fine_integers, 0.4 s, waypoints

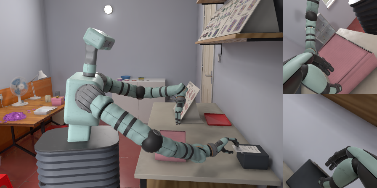R 745 -223 78, 86 8 -50, 50 5 87, 28, tips 13 18 104, 18 59 105, 3 59 105. L 548 62 134, 0 0 -100, 33 95 0, 32, tips 12 -17 105, 18 -61 106, 3 -62 105. Base. Camera 151 -1183 573, 14 97 -20, 99 -15 -2
74516,-22314,7840,15196,16702,9631,2839,1276,1801,10427,1783,5892,10524,344,5907,10530,54839,6180,13409,5180,30963,57,3164,1237,-1724,10461,1765,-6136,10565,323,-6160,10498,0,0,0

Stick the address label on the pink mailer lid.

75244,-22349,7698,15202,16706,9621,1508,1283,2422,10431,1782,5088,10527,345,5101,10533,54847,6165,13390,5181,30966,49,3204,1247,-1697,10463,1793,-6068,10566,324,-6176,10503,4,-2,0
